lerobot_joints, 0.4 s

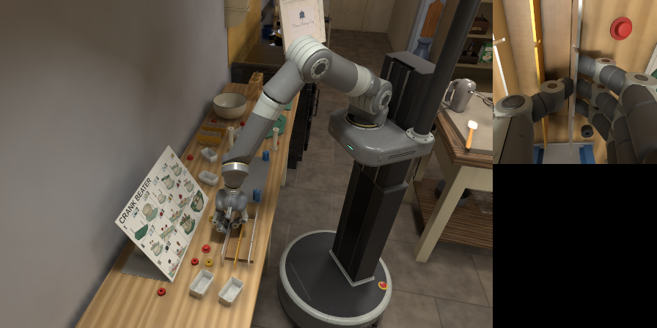R joints -19 54 -13 103 15 25 13, 608 64 81, 8 -4 -100, 88 -46 9, 0, tips 0 -12 175, 30 9 177, 0 9 177, -30 9 177. Torso joints 930. Base. Camera 847 910 1036, -27 -75 -61, -94 33 1
{"j1.pos": -18.7, "j2.pos": 53.9, "j3.pos": -13.2, "j4.pos": 102.7, "j5.pos": 15.1, "j6.pos": 24.8, "j7.pos": 12.8, "grip.pos": 0, "thumb_x.pos": 0.0, "thumb_y.pos": -11.9, "thumb_z.pos": 174.8, "index_x.pos": 30.3, "index_y.pos": 8.7, "index_z.pos": 177.4, "middle_x.pos": 0.0, "middle_y.pos": 8.7, "middle_z.pos": 177.2, "ring_x.pos": -30.3, "ring_y.pos": 8.6, "ring_z.pos": 177.4, "t1.pos": 930.4, "forward.pos": 0.0, "left.pos": 0.0, "turn_left.pos": 0.0}

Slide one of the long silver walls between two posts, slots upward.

{"j1.pos": -16.0, "j2.pos": 45.8, "j3.pos": -14.6, "j4.pos": 108.2, "j5.pos": 12.6, "j6.pos": 27.7, "j7.pos": 9.4, "grip.pos": 0, "thumb_x.pos": 0.0, "thumb_y.pos": 7.5, "thumb_z.pos": 164.8, "index_x.pos": 30.3, "index_y.pos": -1.7, "index_z.pos": 173.0, "middle_x.pos": 0.0, "middle_y.pos": -0.4, "middle_z.pos": 173.7, "ring_x.pos": -30.3, "ring_y.pos": -1.9, "ring_z.pos": 173.0, "t1.pos": 930.3, "forward.pos": 0.0, "left.pos": 0.0, "turn_left.pos": 0.0}
